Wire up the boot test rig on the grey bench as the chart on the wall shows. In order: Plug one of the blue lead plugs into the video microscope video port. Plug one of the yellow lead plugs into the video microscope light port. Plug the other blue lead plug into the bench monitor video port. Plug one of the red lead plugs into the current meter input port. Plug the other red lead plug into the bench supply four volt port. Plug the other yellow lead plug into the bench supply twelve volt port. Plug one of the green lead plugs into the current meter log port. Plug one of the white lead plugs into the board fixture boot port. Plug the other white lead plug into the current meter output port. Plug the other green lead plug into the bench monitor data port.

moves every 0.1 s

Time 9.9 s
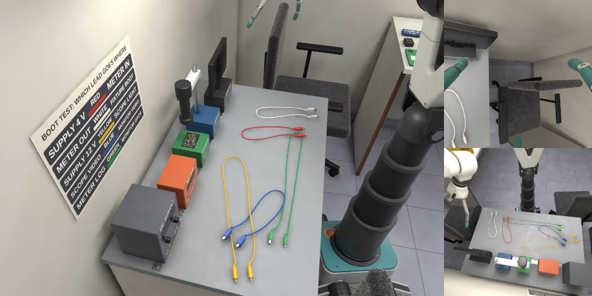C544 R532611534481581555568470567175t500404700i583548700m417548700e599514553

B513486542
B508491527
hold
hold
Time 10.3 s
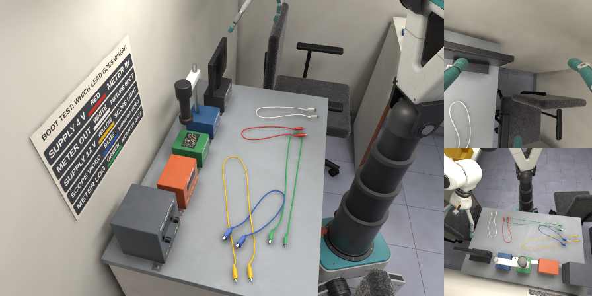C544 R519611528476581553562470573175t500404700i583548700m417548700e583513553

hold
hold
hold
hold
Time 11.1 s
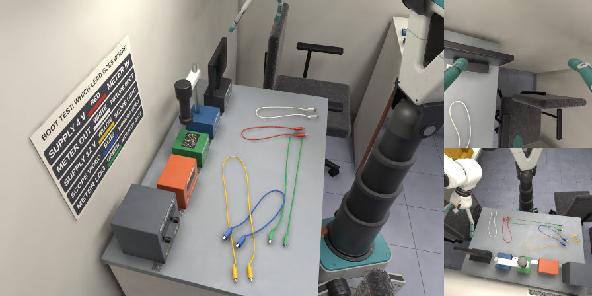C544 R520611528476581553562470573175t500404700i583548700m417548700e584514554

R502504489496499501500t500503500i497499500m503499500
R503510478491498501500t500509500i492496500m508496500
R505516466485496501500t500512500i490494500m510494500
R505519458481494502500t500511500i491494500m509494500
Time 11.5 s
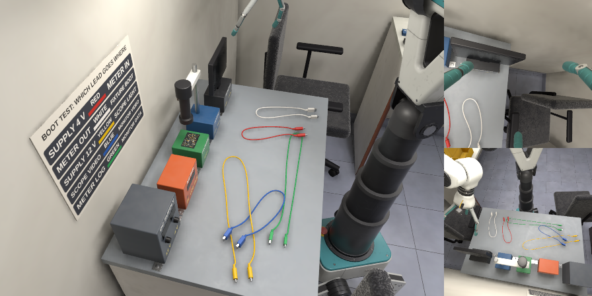C544 R520615521474586545560478577157t500415700i574543700m426543700e584516555

R505520454478493502500t500511500i491494500m509494500
R504520454476492502500t500511500i491495500m509495500
R501519455476492502500t500511500i490495500m510495500
R500519455475491502500t500511500i490495500m510495500
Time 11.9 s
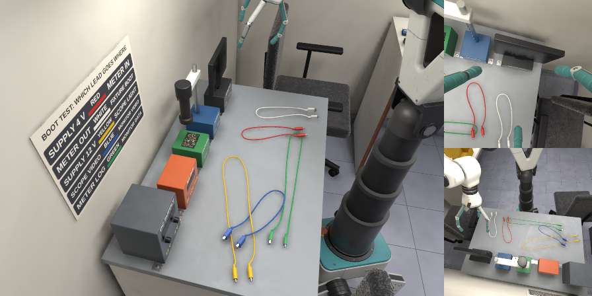C544 R521622506470593519554500584130t500429700i562536700m438536700e588530563

R498518455476491502500t500511500i490494500m510494500
R496518454476491502500t500511500i491494500m509494500
R495518453476490502500t500511500i490494500m510494500
R493519452476490503500t500511500i490494500m510494500
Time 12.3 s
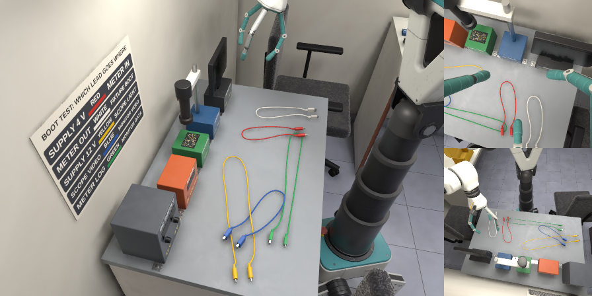C544 R519628490468594491544524586101t500444700i549528700m451528700e592546568

R493520451476490503500t500511500i490494500m510494500
R493521449477490504500t500512500i490494500m510494500
R492523446477490505500t500512500i490494500m510494500
R491525442478490506500t500512500i489494500m511494500
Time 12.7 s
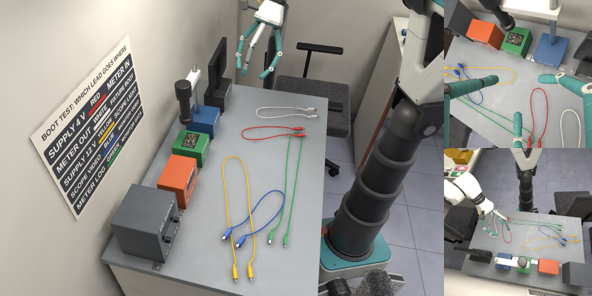C544 R517635473467587464534547582071t500459700i537521700m463521700e592553569

R491527438481490507500t500512500i489494500m511494500
R491528434484490508500t500513500i489494500m511494500
R491528431488490510500t500512500i489494500m511494500
R490528430492490512500t500505498i494496498m506496498
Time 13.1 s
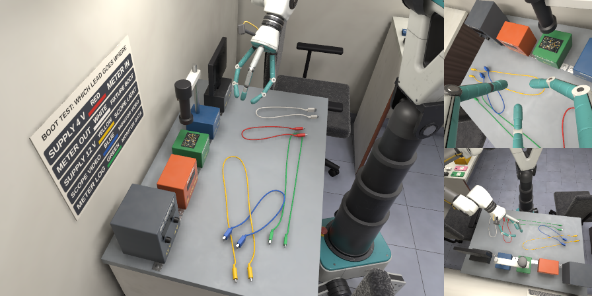C544 R513643451465576446520563575039t500475700i523513700m477513700e586579566

R491527429498490514500t500518494i478487492m522487492
R492527429502489516500t500501500i498499500m502499500
R493526431507488516500t500511497i486492496m514492496
R493525434510488517500t500492503i509505504m491505504
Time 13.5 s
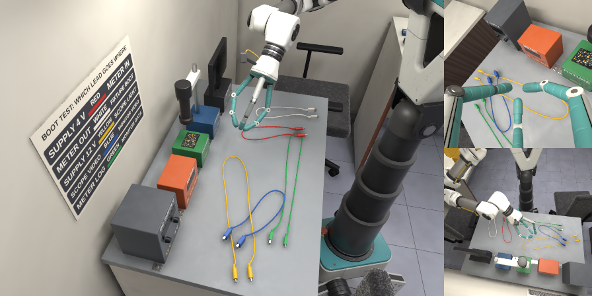C544 R510652429460571442499563578013t500485696i510506696m490506696e577607553

R494522438512487517500
R496521442513486516500
R497519447514486516500
R498519450515485515500
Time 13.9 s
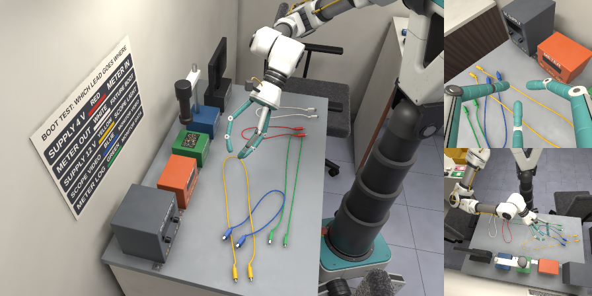C544 R508659411455571446477549584032t500477699i519511699m481511699e568622536

R498518453515485514500
R499518454515484514500
R500518456514484513500
R502519457514483513500
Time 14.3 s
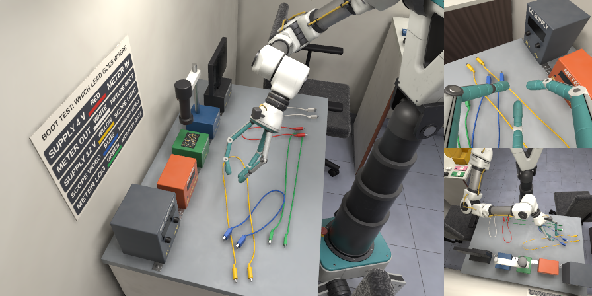C544 R507666397454573449456531584032t500477699i519511699m481511699e560628521

R503519457514483512500
R504520458514482512500
R505521457514482511500
R506522457514481511500
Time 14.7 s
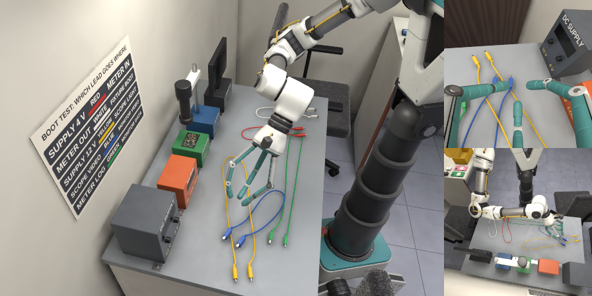C544 R508673384454574452437511577032t500477699i520511699m481511699e553630508

R505524457514481511500
R505527459513482511500
R504531469511485509500
R503531482508488507500
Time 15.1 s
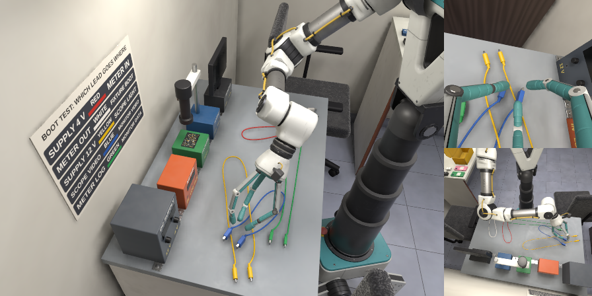C544 R509682372454576454424493564032t500477699i520511699m481511699e548630496

R502524493
R501513499502496502500
hold
hold
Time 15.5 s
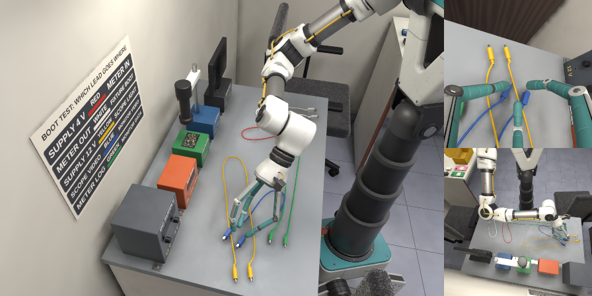C544 R509687371455576453421489560032t500477699i520511699m481511699e548631494

hold
hold
R501499499
R502498498
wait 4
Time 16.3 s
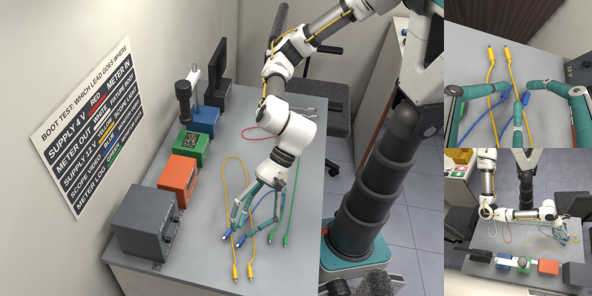C544 R509687371455576454421489560032t500477699i520511699m481511699e548631494

Rt500498500i488493500m512493500
hold
Ri488493500m512493500
Ri495497500m505497500
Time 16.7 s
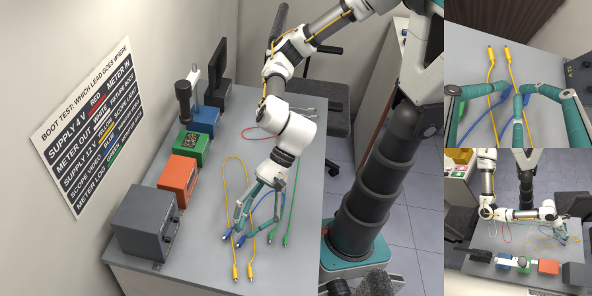C544 R509687371455576453421490560014t500476699i507504700m493504700e548631494

hold
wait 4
R501512501500499500500
R501524503500498500500
R501532503
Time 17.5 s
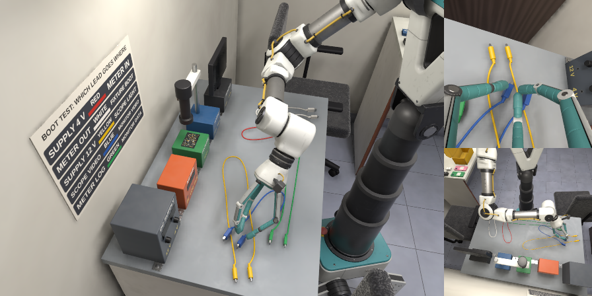C544 R509689371455576453420490559013t500475699i506503700m494503700e549631494

R501530502
R501520500500499500500
hold
hold
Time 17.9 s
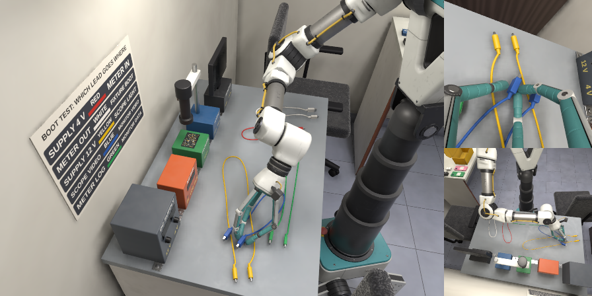C544 R509697372456576453419490558013t500475699i506503700m494503700e551633495

hold
hold
R501500499
hold
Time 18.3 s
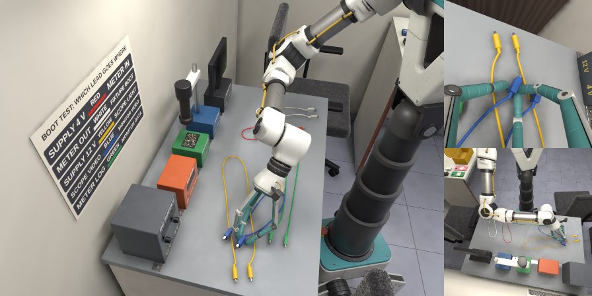C544 R509698372456576452419490558013t500475699i506503700m494503700e551633495

R501500499
hold
hold
R501500500
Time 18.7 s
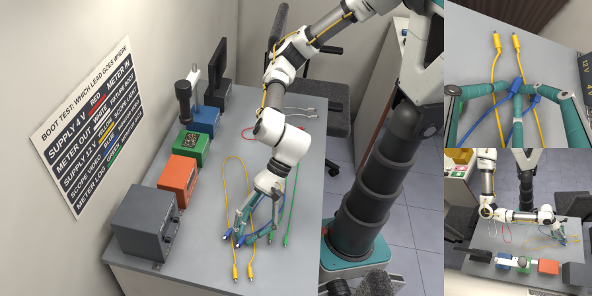C544 R509698372456576452419490558013t500475699i506503700m494503700e551633495

R501501500
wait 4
Rt500500501m500501500
hold
hold
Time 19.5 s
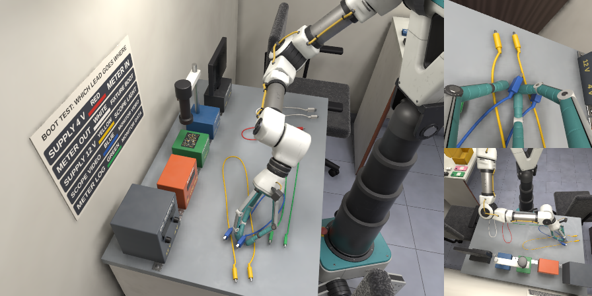C544 R510698372456576452419490558013t500476700i506503700m494504700e551633495

R500501500
hold
Rt500499500m500499500
hold
Rt500499499
R500500499t500506500i495498500m504497500
Rt500505500
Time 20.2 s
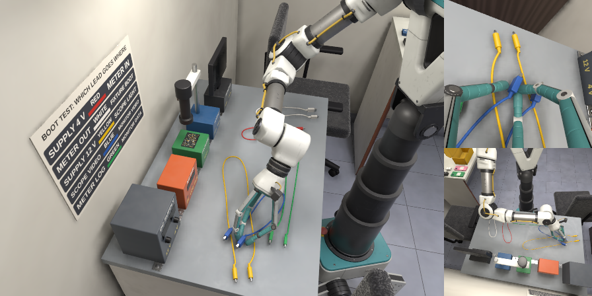C544 R509698372456576452419490558009t500478699i506502700m495502700e551633495

Ri495498500m505497500
R500499499i493497499m506497499
Rt500516495i478488489m521489490
Rt500533487i459478474m539478475
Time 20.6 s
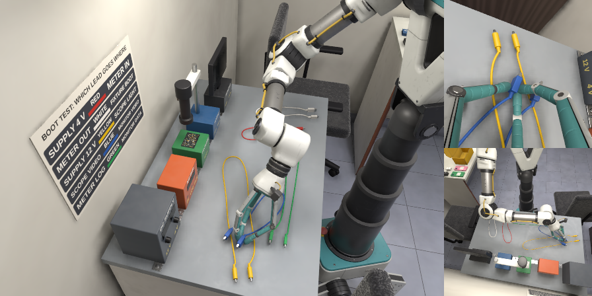C544 R509698372456576453419490558005t500482699i504501701m497501700e551633495

R501493499t500538483i453475467m546475468
R501481499499501499500t500530488i460479475m539479475
R501468506496503497500
R500458519492505493500
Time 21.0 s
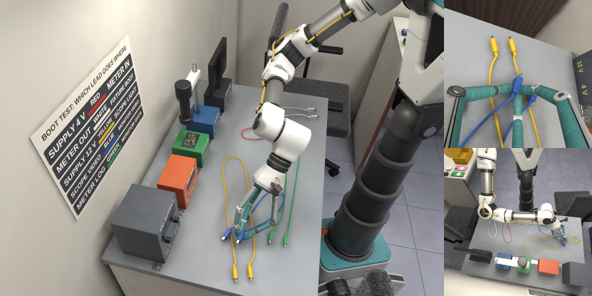C544 R509692373457576452420492560003t500484698i504501700m497501700e550632496

R501456534488508490500
R501459546485510487500
R502467552483512486500
R503474553483512486500t500532487i456475470m543476471
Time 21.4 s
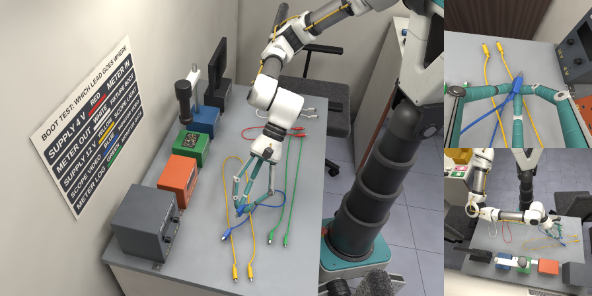C544 R509680386461573444428513568003t500484698i504501700m497501700e552627512

R503481552483513486500t500531487i457476471m542476472
R503486550483513486500t500528489i461478475m538478475
R503489549483514486500
R503492548483514486500
